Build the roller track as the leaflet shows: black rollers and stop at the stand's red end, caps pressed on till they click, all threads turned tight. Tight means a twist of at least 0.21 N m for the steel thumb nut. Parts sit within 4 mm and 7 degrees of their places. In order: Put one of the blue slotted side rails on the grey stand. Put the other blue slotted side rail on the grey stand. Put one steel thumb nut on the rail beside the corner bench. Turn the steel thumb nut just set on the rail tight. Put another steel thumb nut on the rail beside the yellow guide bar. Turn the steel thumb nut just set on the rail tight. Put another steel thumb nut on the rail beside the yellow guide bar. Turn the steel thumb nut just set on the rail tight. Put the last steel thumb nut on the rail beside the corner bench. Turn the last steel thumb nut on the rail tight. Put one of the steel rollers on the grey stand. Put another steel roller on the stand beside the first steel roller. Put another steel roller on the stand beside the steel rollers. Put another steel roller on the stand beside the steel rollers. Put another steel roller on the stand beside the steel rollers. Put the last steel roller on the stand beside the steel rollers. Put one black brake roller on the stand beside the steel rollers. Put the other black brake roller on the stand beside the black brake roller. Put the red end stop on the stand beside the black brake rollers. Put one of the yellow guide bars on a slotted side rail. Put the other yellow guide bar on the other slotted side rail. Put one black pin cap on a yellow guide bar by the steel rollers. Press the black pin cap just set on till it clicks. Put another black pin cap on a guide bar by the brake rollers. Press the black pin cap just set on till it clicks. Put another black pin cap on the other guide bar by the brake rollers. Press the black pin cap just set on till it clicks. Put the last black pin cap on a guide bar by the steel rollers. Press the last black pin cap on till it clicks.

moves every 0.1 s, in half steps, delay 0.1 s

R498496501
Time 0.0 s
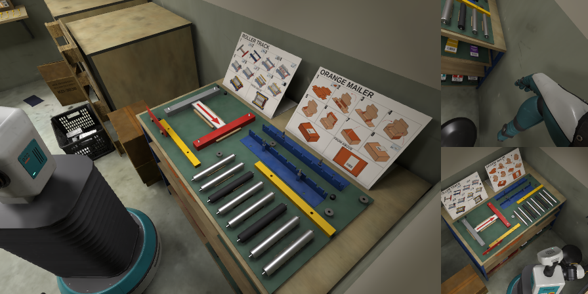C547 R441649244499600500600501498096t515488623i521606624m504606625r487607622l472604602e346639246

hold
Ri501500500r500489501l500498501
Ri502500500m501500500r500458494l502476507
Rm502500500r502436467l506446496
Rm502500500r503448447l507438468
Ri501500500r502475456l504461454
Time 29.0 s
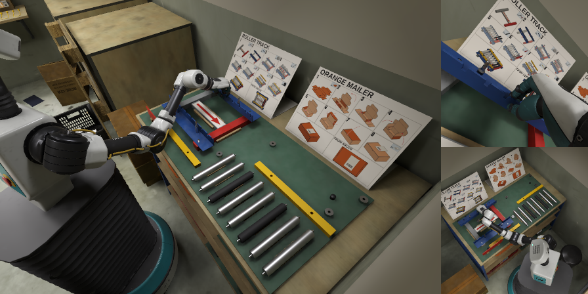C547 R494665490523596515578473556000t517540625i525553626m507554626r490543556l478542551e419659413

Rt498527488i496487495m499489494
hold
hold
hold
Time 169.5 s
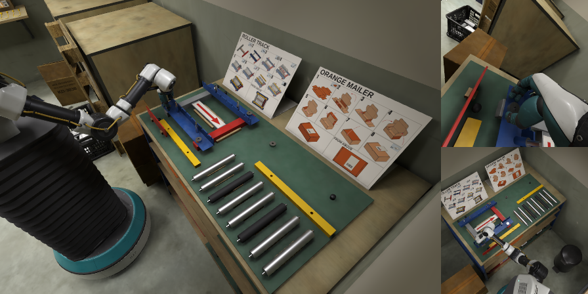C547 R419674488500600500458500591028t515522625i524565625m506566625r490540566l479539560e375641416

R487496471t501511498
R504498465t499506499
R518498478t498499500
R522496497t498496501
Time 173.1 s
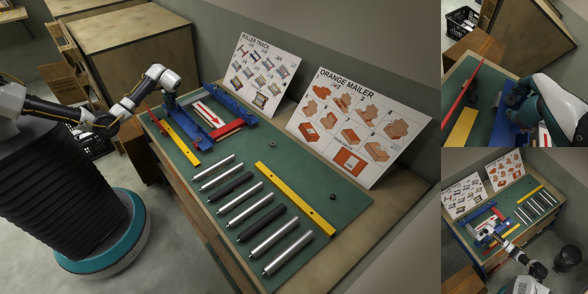C547 R426674487499600500458500591024t515529625i525572626m506562624r490540566l479539560e379638416

R489496526499500498500i498490498m500503501
R481496521m500505502
R482494504i500500499m500506502
R484496484i501503500
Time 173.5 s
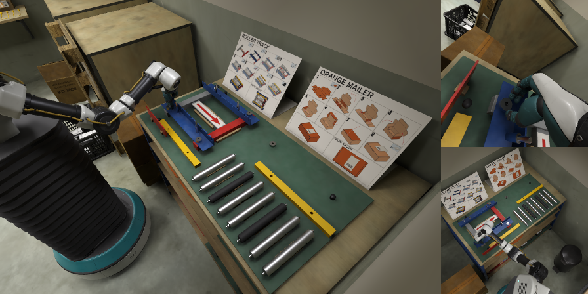C547 R425674491500600500458500591022t514526625i523562625m506564625r490540566l479539560e378637420

R481498479i501503501
R472498486t503503499m500500499
R469496501t504504499m500499499
R471496513
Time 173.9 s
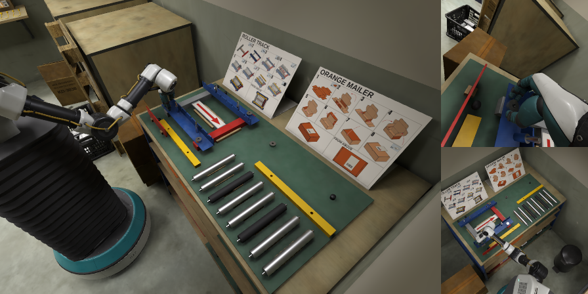C547 R421674487500600500459500591025t514525625i524565625m506566625r490540566l479539560e376640416

R474496498t503506499
R485496473t502508499
R506496467t500505499
R520496477t499500500
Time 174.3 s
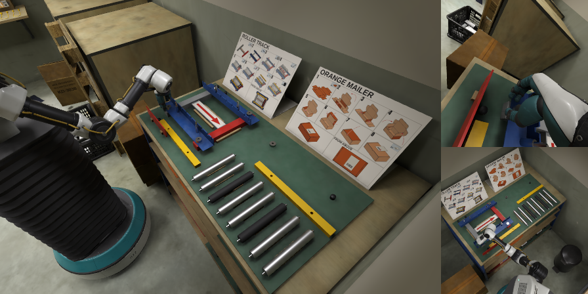C547 R417674485500600500458500591020t517530624i524565625m506566625r490540566l479539560e374643413

R522498495t498498500
R520498510
R523498514m499494499
R524498509m499493499
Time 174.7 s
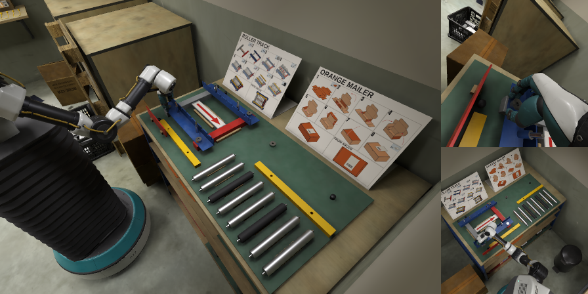C547 R421674485500600500458500591024t515529624i524565625m507571626r490540566l479539560e376641413

R525496505m499491498
R524496503m499492498
R516496510i498495499m499493498
R500498519499498498500t500495500i498497498m500502499
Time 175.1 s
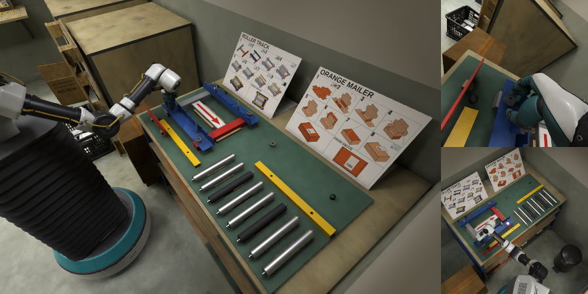C547 R426674487499600500458500591024t515529624i526572627m506563625r490540566l479539560e379638416

R491498518499484498500i498496498m500507500
R490496507499468498500i499500499m501508501
R487494500500452500500i500502500
R486496494500440500500
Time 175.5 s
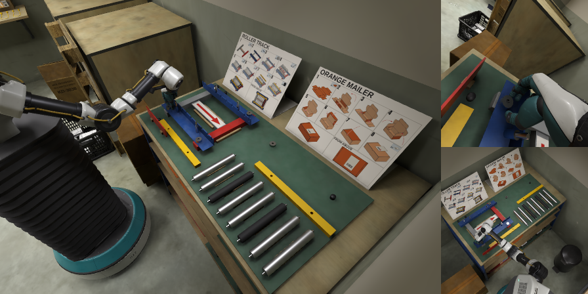C547 R425674489500600500444500583029t515524624i523568625m506569625r490540566l479539560e380634421

R484496490500436500500
R488496489500440500500t500504500i500497500m500496500
R493496492500464500500m500495500
R496496495
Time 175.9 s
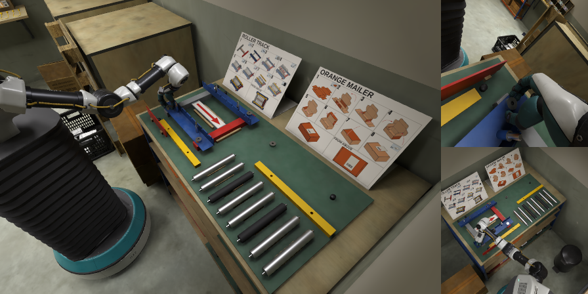C547 R423674488500600500414500551027t515525624i523568625m507568625r490540566l479539560e383624431

Rt500503500i500497500m500495500
R497496497500504500500t500503500m500495500
R497496499500522500500i500502500m499500500
R499498498499542498500t501511497i500496499m499494497r500501499l500500499
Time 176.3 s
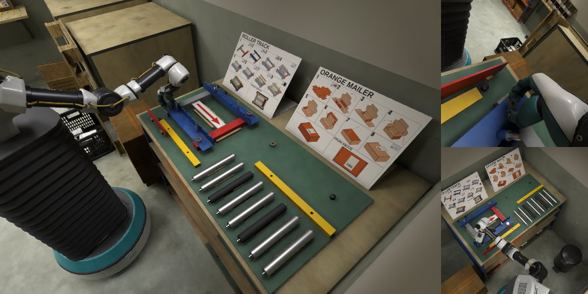C547 R423674487500600500415500552022t515528624i523566625m507564626r490540566l479539560e383623431

R497498497500552500500t503526491i499488497m499488494r500500497l500500497
R495496497500554500500t505536483i498481493m499481490
R496496499500554500500r500500497
R494494500500554500500t507535483i497481493m500480490r500500497l500500498
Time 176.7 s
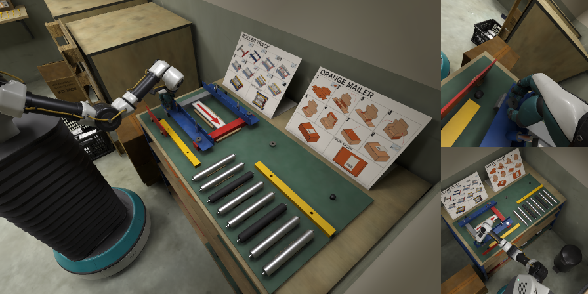C547 R423674487500600499440501580017t513532623i524564625m505563624r491540563l479540557e380634422

R496494499500554500500m501481491l501500498
R496494499502554499500t508535483r500500497l501501498
R494494500502554499500r500500497l500501498
R494494500500550500500t506529488i497485495m498484493l500500498
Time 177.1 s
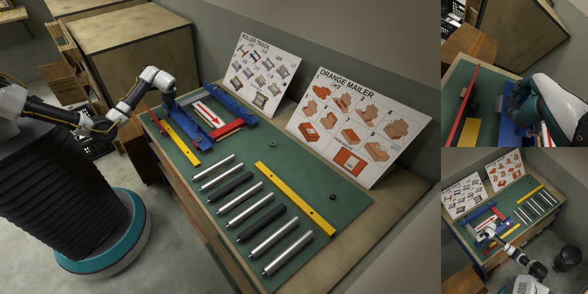C547 R423674487500600500476500597017t513532623i525564625m508563625r491540560l479540555e375642413

Rt502512497i499494499m499493498r500500501l500499500
R494494500500502500500t500499500i500501500m500501500l500500501
R494494500500484500500t500497500i500503500m500503500l500500502
R496496501500472500500t501496499i500505499m501504499
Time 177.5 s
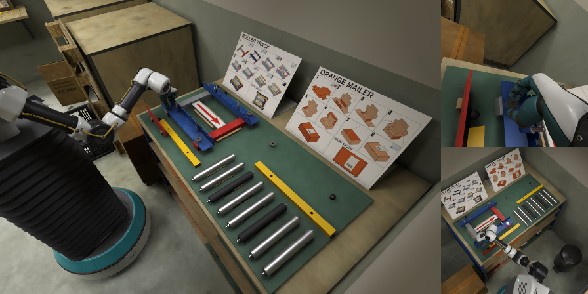C547 R423674487500600500491500600021t512530624i525565625m507565626r491540560l479540555e371645411

R498496501499452498500t502494500i499506500m500505499r500500502l500500502
R498496501499434498500t503494501i499503501m499504500l500499503
R500496500500426500500t502497501m499502500r500500502
R500496500500424500500r499500502l500499502
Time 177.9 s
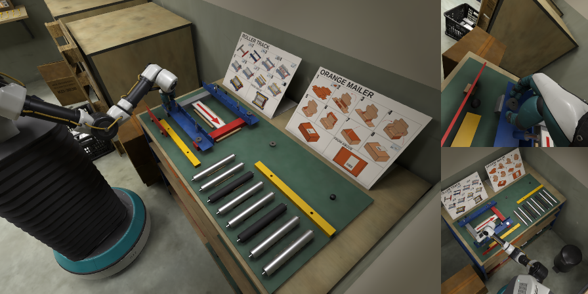C547 R423674487500600499453501588032t514523624i524571625m507570625r491540562l479539557e376640416

R498496501500426500500l500500502
R496496501500430500500r500500502
R496494499500452500500r500500502
R496494499500478500500
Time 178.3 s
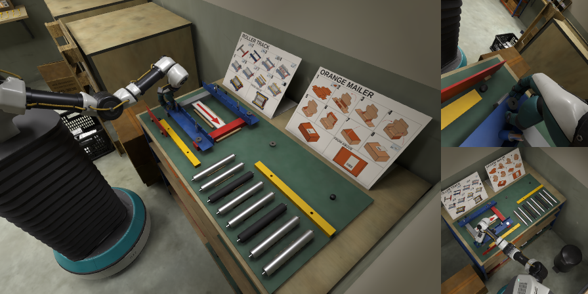C547 R423674487500600500415500553032t515523624i524570626m507570625r490540565l478539559e382626429

hold
hold
R497496497499502498500t500502500i500496499m499498500
R497498497499504498500t500505500i500494499m499496500
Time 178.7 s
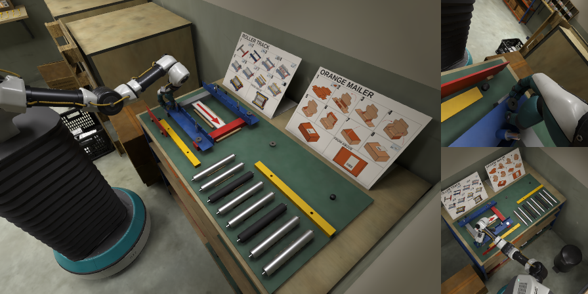C547 R423674487500600500413500549032t515523624i524570626m507570625r490540566l478539560e383623432

R497498497500504500500i500494500
R497496499500506500500t500504500m500496500
R497496499500518500500t500504500i500502500m500496500
R497496499500530500500t500501500m500496500
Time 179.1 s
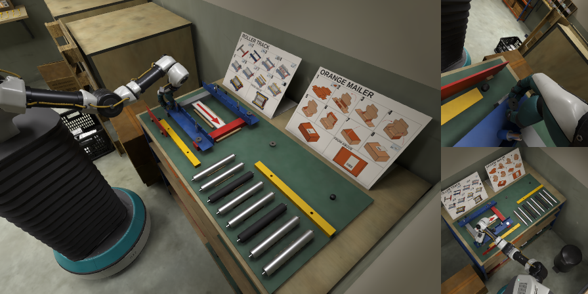C547 R423674487500600499415500553023t515528624i524565626m506566625r490540566l478539560e383624431

R497496499500536500500i499497500m501500500
R497496497500538500500t502515496i499489498m500493497r500501499l501500499
R497496497500540500500t504530489i498482495m499486494r500500497l501500497
R497496499500538500500t506539482i497479492m499481491
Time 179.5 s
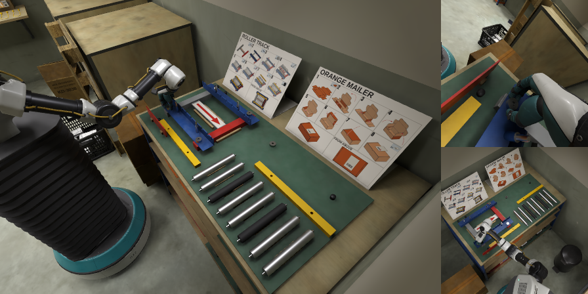C547 R423674487500600499432500574020t514530624i524564626m507566625r490540565l479539559e381632424

R498496501502538499500t506537482m499480490r500500497
R498496501501538497500t505531487i497483494m499483492r500500497l501500497
R498496501499538498500t505526490i497485495m499485494
R498496501500538500500r500500497
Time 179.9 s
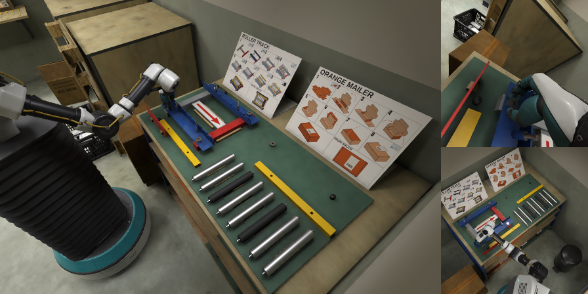C547 R423674487500600500456501590018t514531624i525563625m506565625r490540561l479539556e378639417

R498496501500538500500r500501497l500500498
R497496499500538500500t504527489l500500498
R497496499500538500500r500501498l500501498
R497496499499534498500r500501498
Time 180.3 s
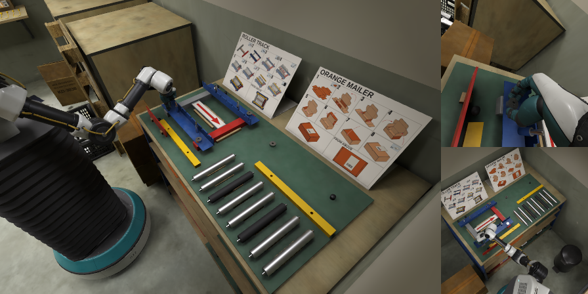C547 R423674487499600499483500599018t515531624i524563626m507565625r490540558l479539553e373644412

R497496499499522498500
Rr499501499l500501499
hold
hold
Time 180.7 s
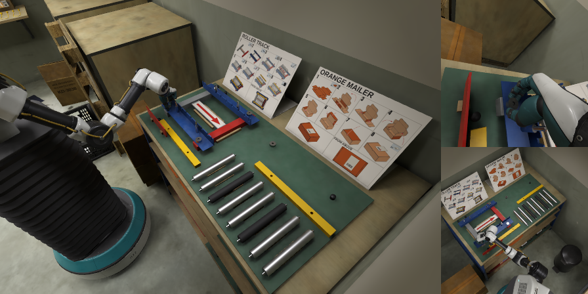C547 R423674487500600499496501600018t515531624i524563626m507565625r490541557l479541552e370646411

R500496500500494500500t502514496i499492498m499492497
R500494500502488499500t499500500i500499500m500499500r501500500
R500494500502480499500t500498500i500502500m500502500
R498496501500472500500t499496500i499504500m500504500
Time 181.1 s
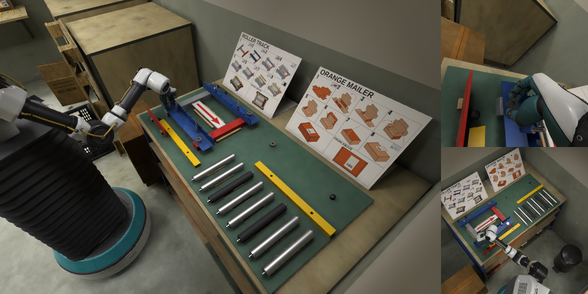C547 R423674487500600500490500600021t515529625i525564626m507566626r490542557l478541552e371645411

R498496501500458500500t499494499i499506499m500506499r500499502l500499502
R497496499500448500500i499506499m500505500l500499504
R497496499500462500500t500497500i500503500m500501500r499499506l500499503
Rr499499504l501499505
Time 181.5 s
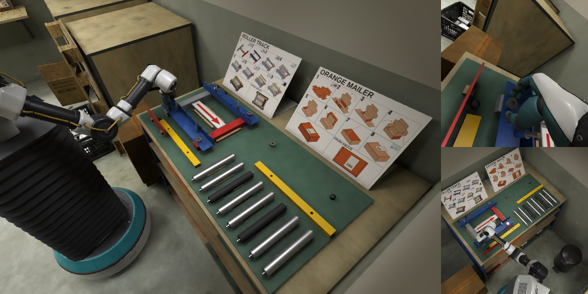C547 R423674487500600500460500592033t515523624i524571625m507571625r491541559l478540554e376641415

R496496499t500501501i500499500
Rr500500502l500499504
Ri500498500r500500504l500500502
R494496500t501506499i500496500m499497500r500501503l500500501
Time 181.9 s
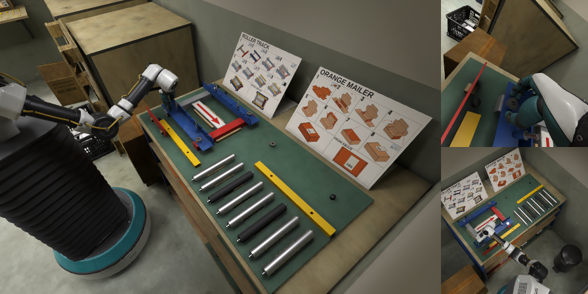C547 R423674487500600500458500591031t515524625i524570625m507570625r490540563l479539559e377640416

R487496500t500501500i500499500m499500500
R482496495m500499500
R478496490t500499500i500499500
R478496490t501507498i500496499m500496499
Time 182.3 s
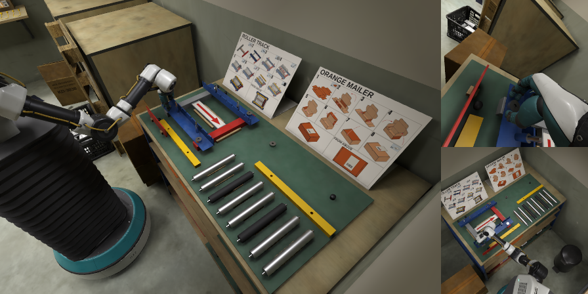C547 R420674486500600500458500591028t515525625i524568625m506569625r490540566l478539559e376641415

R483496493t502517495i499491498m500492497r500500497l501501498
Rt500504499i500498499m500498499r500499500l501500500
Rt500509498i499496499m500496499r500500499l500500499
Rt499495502i500502501m500501501r500500502l500500501
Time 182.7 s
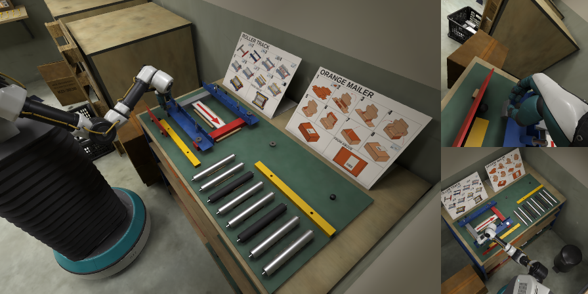C547 R418674485500600500458500591013t516535622i523563624m506564624r490540565l479539558e374643412

Rt500505499i500497500m500496500r500501499l500500499
R497496499t499492503i501503502m500502502r500500501l500500501
R504496492i501503501r500500501
R513496488498502501500m500503501
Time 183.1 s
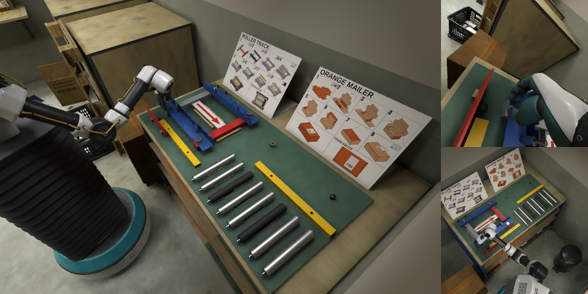C547 R418674485500600500458500591014t515534623i524563625m506563625r490540565l478539559e374643412

R516498497
R519498509
R521498512m499495499
R522498510
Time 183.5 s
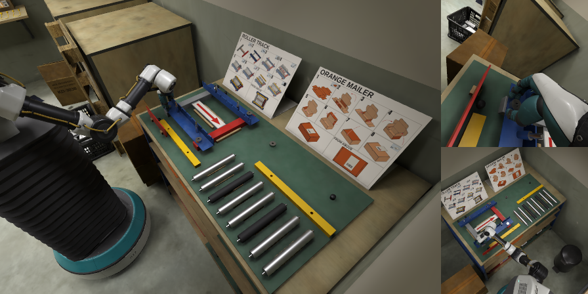C547 R421673486499600499458500591024t515529625i524565626m507570627r490540566l478539559e376641413

R523498505m499493498
R522496504
R514496510i498496499m500496498
R502496520i498493499m500499500
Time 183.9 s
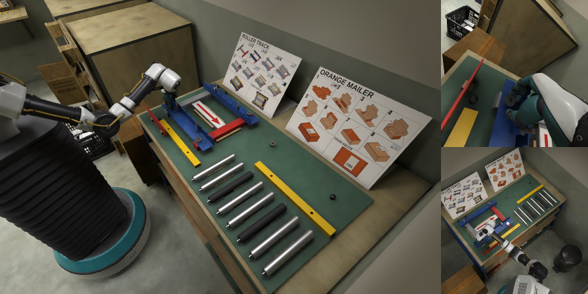C547 R426674487499600499459500591024t515529625i525571626m506564625r490540566l478539559e379638417

R490496522i498492498m500502500
R481496519i500497499m500503501
R481496500i500501500m500504501
R484496482t502502499
